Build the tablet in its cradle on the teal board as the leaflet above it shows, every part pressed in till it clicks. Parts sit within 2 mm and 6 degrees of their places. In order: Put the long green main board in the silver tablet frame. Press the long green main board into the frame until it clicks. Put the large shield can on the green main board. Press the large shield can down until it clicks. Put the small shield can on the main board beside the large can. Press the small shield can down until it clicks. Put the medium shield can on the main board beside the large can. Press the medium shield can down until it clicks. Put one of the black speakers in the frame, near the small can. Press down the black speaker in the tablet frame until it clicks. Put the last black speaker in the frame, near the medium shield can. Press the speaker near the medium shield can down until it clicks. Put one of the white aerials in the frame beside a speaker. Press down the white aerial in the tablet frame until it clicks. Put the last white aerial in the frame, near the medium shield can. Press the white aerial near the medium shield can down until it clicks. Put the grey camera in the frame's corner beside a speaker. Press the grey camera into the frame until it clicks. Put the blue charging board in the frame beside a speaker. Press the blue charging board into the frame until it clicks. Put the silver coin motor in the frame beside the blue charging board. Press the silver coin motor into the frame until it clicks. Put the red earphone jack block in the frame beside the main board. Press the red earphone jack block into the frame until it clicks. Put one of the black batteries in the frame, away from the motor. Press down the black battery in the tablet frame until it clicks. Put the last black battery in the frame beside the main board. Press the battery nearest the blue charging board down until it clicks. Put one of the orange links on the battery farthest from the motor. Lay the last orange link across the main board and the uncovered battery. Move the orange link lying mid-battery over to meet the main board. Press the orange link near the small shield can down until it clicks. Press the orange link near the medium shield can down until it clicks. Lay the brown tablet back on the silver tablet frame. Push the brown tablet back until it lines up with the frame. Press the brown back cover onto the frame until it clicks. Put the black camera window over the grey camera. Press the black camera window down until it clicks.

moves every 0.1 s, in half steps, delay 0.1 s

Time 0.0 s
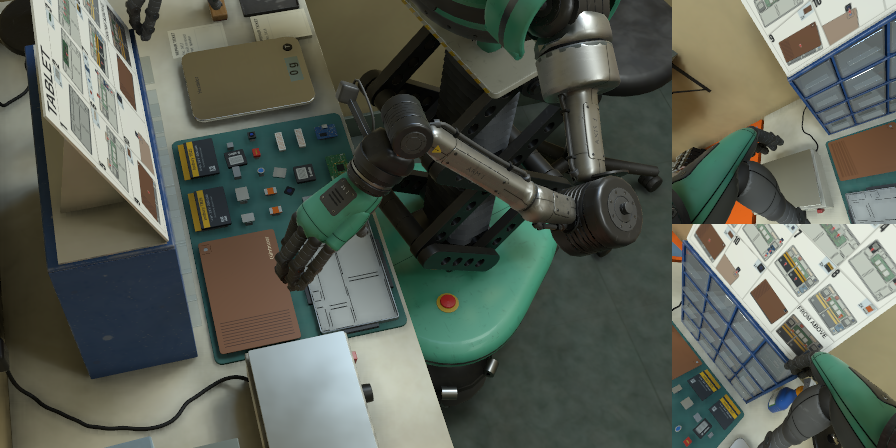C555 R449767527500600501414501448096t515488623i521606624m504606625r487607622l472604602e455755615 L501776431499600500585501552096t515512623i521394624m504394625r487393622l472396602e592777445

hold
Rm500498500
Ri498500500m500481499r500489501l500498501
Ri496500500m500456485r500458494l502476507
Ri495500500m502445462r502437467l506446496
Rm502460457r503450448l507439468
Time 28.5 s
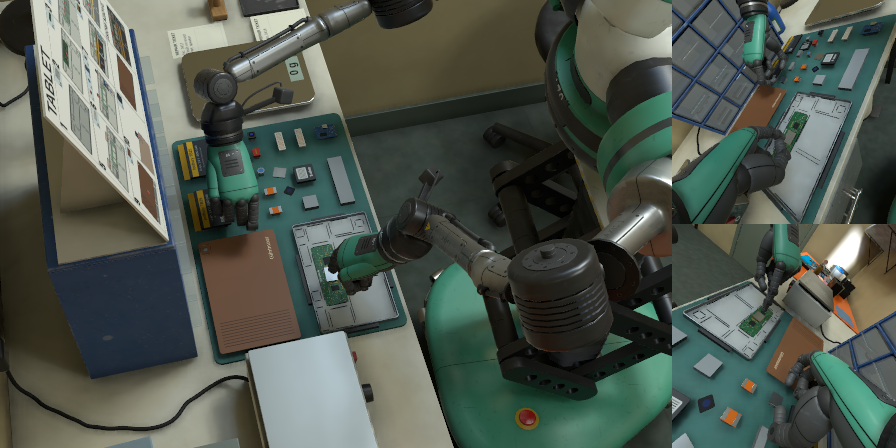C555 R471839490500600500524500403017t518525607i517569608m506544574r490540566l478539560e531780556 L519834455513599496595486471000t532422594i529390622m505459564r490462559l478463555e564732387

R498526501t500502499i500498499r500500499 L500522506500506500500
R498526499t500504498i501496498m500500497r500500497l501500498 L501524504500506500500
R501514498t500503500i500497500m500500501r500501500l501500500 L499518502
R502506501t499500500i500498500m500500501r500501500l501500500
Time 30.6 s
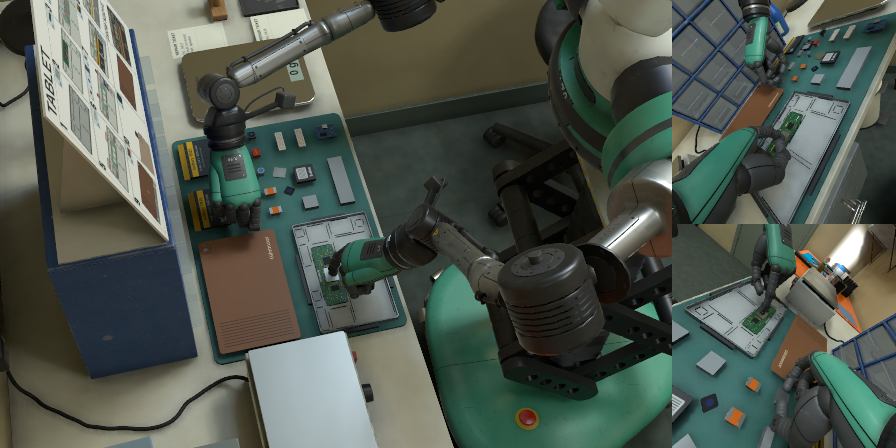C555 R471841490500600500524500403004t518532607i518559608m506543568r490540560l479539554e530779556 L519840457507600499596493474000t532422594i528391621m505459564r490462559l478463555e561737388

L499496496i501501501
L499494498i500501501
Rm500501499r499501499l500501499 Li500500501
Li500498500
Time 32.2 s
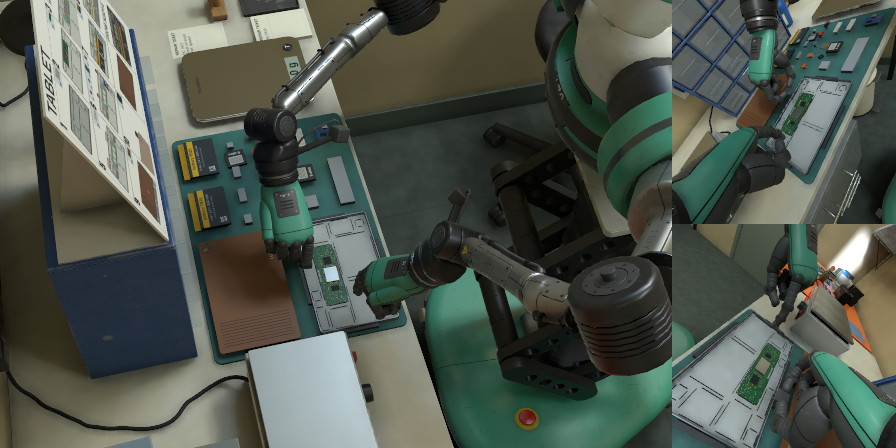C555 R498840464500600501524501403004t518532607i518559608m506544564r490541558l478541552e534786557 L532829435513599496596487474000t532422594i529390621m505459564r490462559l478463555e588728373

R554518453 L540496407e604482477
R533516472 L532498415500502500500e576468496
R515508490 L522500429500502500500e541456509
R502502499 L512500449e515460512
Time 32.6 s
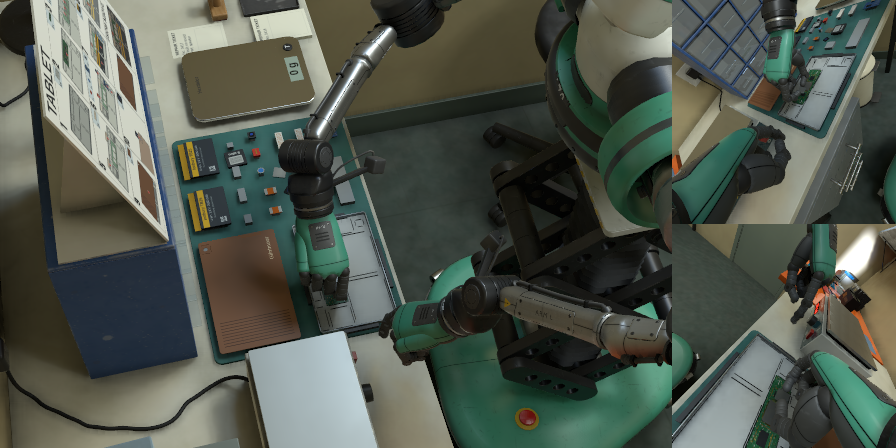C555 R506842457500600501524501403004t518532607i518559608m506544564r490541558l478541552e535788554 L538829419512599497595487472000t532422594i529390621m505459564r490462559l478463555e605722371

L506498477e504478509
Le499492504
hold
L500500500
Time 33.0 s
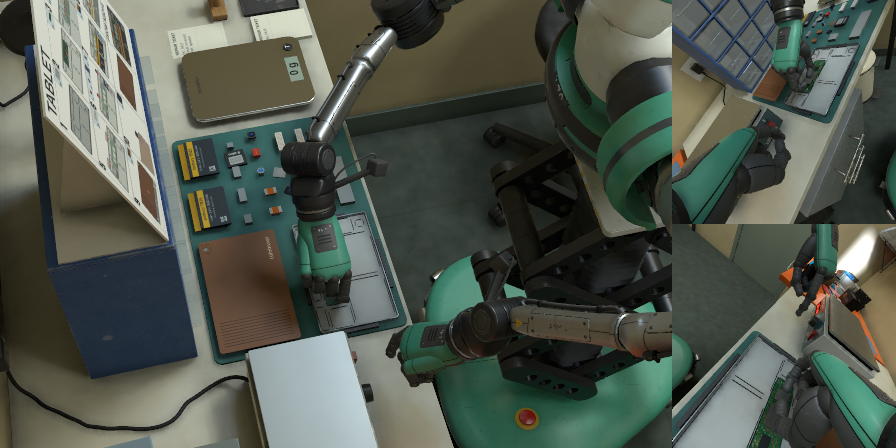C555 R506843457500600500524500403004t518532607i518559608m506544564r490541558l478541552e535788554 L540828415513599496595487472000t532422594i529390621m505459564r490462559l478463555e605719372

hold
R500502500
R500508500
R502510501t499504498r500501499
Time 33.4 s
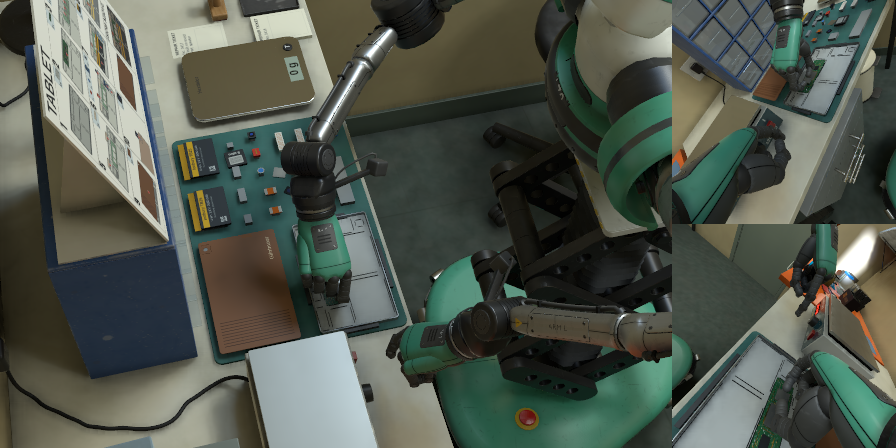C555 R506843457500600500524500403004t518532607i518559608m506544564r490541558l478541552e535788554 L540829415513599496595486472000t532422594i529390621m505459564r490462559l478463555e605719372

R502508501
R500504500
hold
R500500500
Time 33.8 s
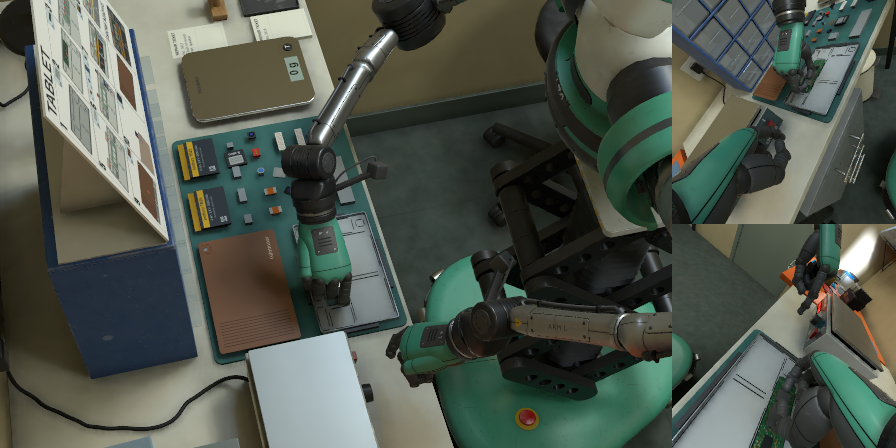C555 R507844457500600500524500403004t517533607i518559608m506544564r490542557l478541552e536789554 L540829415513599496595486472000t532422594i529390621m505459564r490462559l478463555e605719372

hold
hold
Rt500502499i500498499 L501500496
Rt500501500i500499500 L499502498
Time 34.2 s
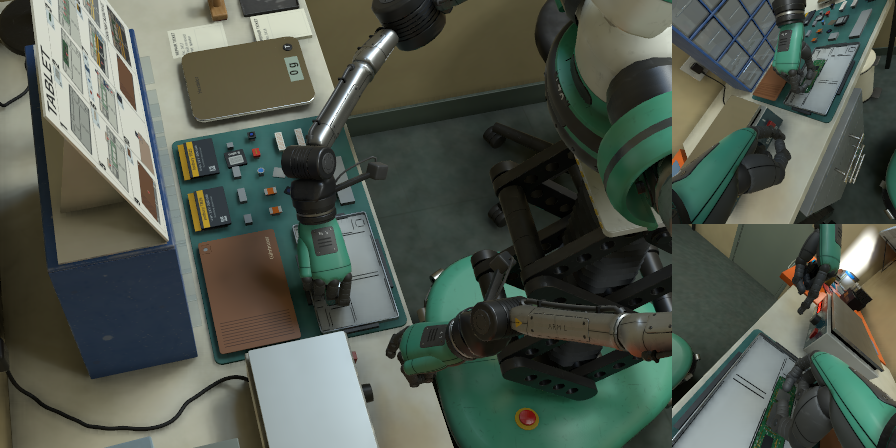C555 R507844457500600500524500403004t517533607i518559608m506544564r490542557l478541552e535789554 L540829414513599496595486472000t532422594i529390621m505459564r490462559l478463555e605719372

Rt500499500i500501500 L491502525500502500500
Rt500498500i500502500 L483500555
R499490502t500497500i500503500 L476500572e459554491
R498478506498502499500t500497500i500503500 L470500579498498499500e431532502
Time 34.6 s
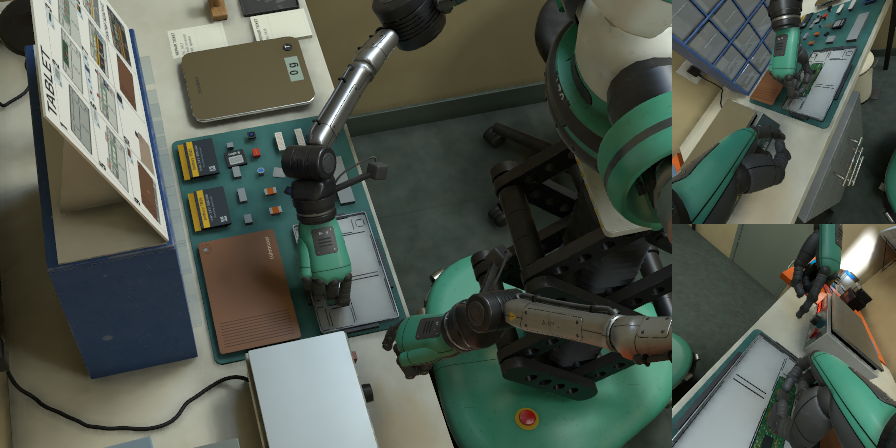C555 R507844457500600500524500403007t517531607i518561608m506544564r490542557l478541552e535789554 L536829424513599496595486471000t532422594i529390621m505459564r490462559l478463555e601727370

R485472531498508499500t500499500i499503500m500499504r500498502l500500502 L464502579e405512522
R471472560500514500500m500500506r500499504l500499503 L457502581
R463476583500516500500m500500506 L450506577
R458480594500516500500m500500505r500500502l501497504 L447510571
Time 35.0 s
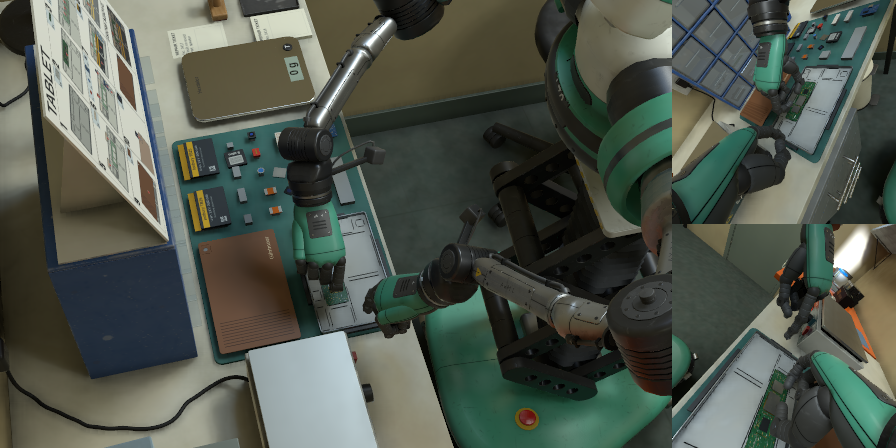C555 R503839466500600500517500402009t517530607i518564608m506544569r490541560l478540554e536787564 L529830439514599495595485472000t532422594i529390621m505459564r490462559l478463555e579728377

R455484597501516498500m500500504r500500502l501498503 L454516554
R455484597501518498500m500500502r500500502l501499503 L466520534
R455486597500518500500m500500501r500500502e516478562 L481514516
R456486598502516501500m500500501r500500502
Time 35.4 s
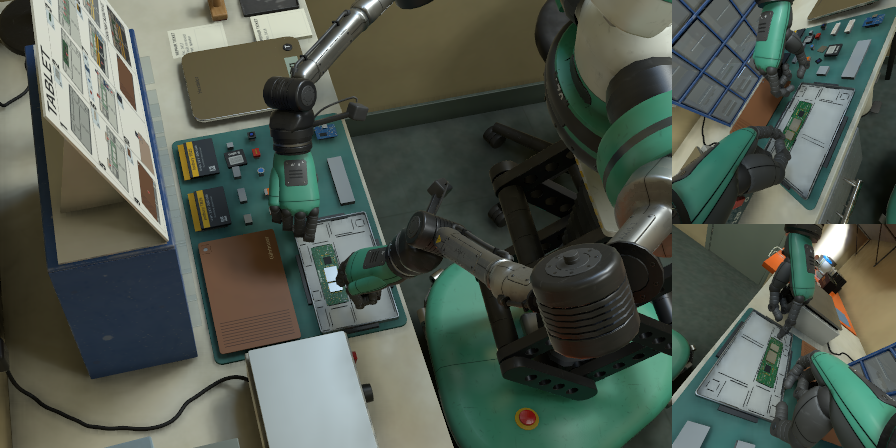C555 R493835487501600499504499400009t517530607i517564608m506544573r490541563l479538558e540784579 L521834449514599495595485472000t532422594i529390621m505459564r490462559l478463555e567729384

R455488597502516501500r500500502l500501501
R458494594501516498500r500500502
R464498579501518498500
R471502559500516500500l500500501
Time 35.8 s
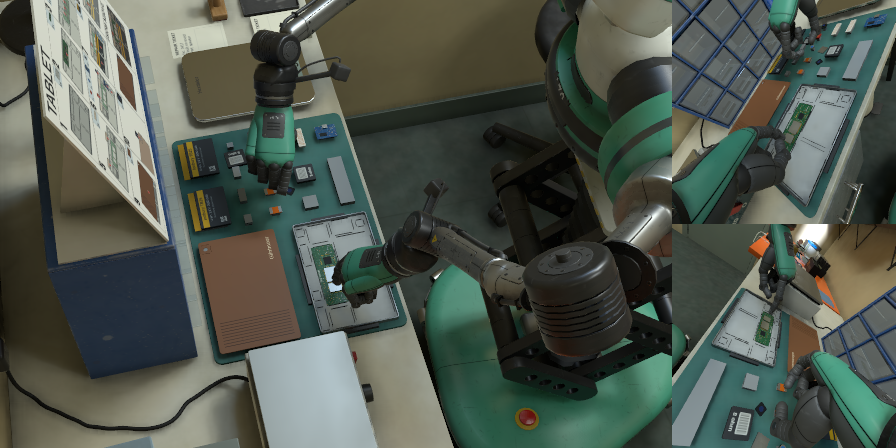C555 R484833507501600500492500400009t517530607i517564608m506544574r490541565l479539559e544780589 L520834449514599496595486472000t532422594i529390621m505459564r490462559l478463555e567730384

R485502531500510500500
hold
R500500500
hold
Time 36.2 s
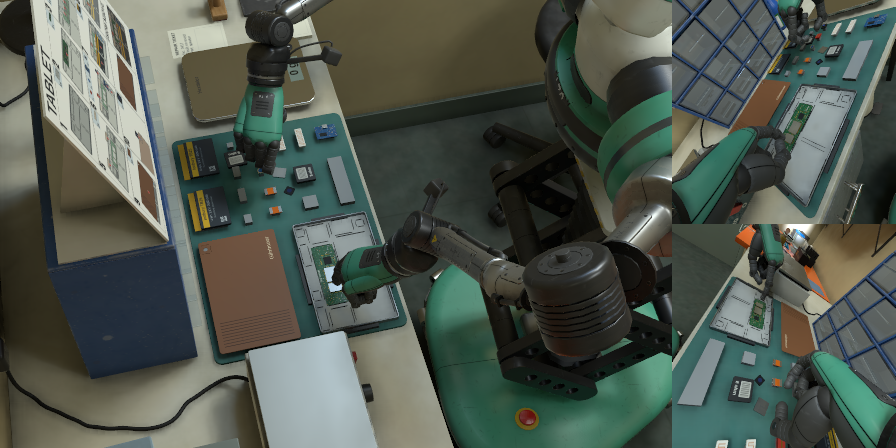C555 R481834513501600499486500401009t517530607i517564608m506544574r490541566l478539560e545780590 L520834449514599496595486472000t532422594i529390621m505459564r490462559l478463555e567729384

hold
Rt501497504i499504505
Rt501486514i498516515
Rt502471517i497531516
Rt500466512i499534508
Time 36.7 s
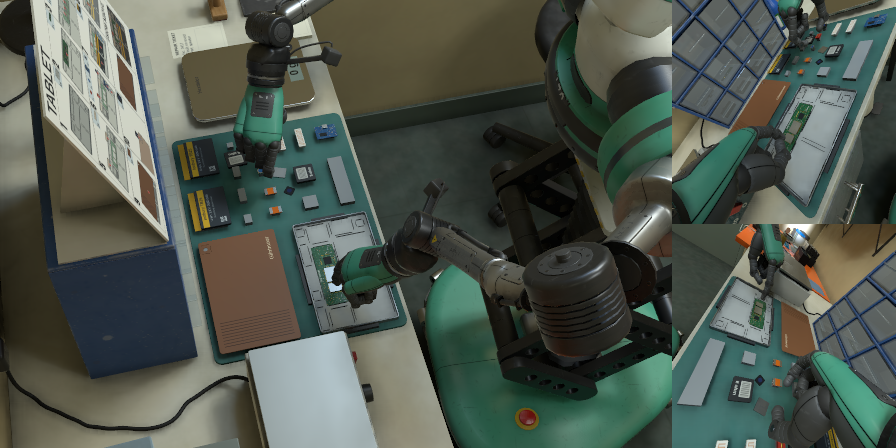C555 R481834513501600500486500401043t519509623i514590625m506544574r490541566l478539560e545780590 L520834449514599496595486472000t532422594i529390621m505459564r490462559l478463555e567729384

Rt498473503
Rt496486498i501509498
Rt497494498
Ri500501500
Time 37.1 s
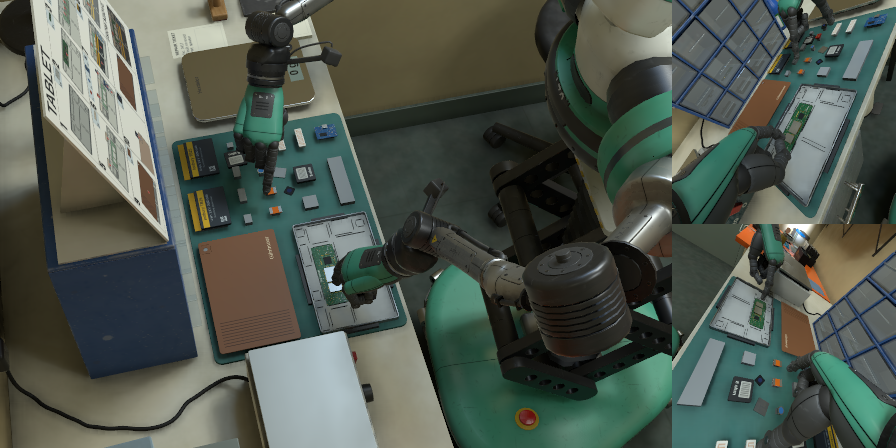C555 R481834513501600500486500401071t515489623i515605624m506544574r490541566l478539560e545780590 L520834449514599496595486472000t532422594i529390621m505459564r490462559l478463555e567729384

Ri500501500
hold
hold
R501498502t500508502i500497501 L501512504502500501500
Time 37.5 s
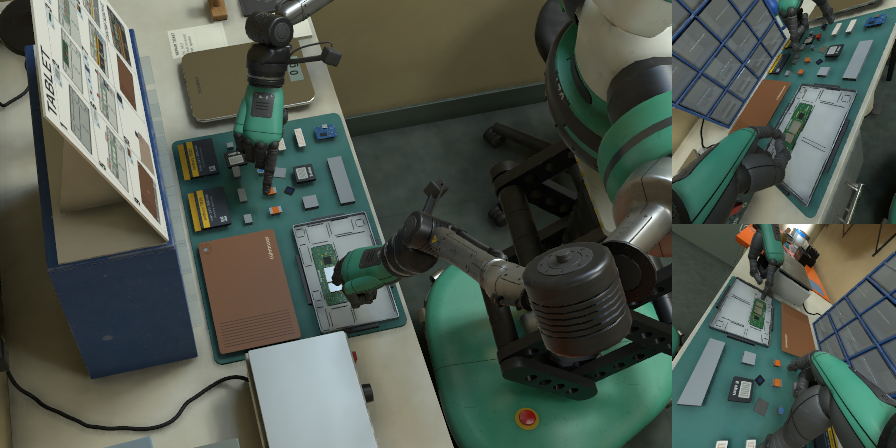C555 R481834513501600500486500401072t515488623i515606624m506544574r490541566l478539560e545780590 L520834449513599496595486472000t532422594i529390621m505459564r490462559l478463555e567729384

R501498504t500514502i500492502 L502524507
R499500504t500516501i500489501 L501526504
R499500504t500512500i500487501 L499518502
R501500504t500510500i500489500 L500510500
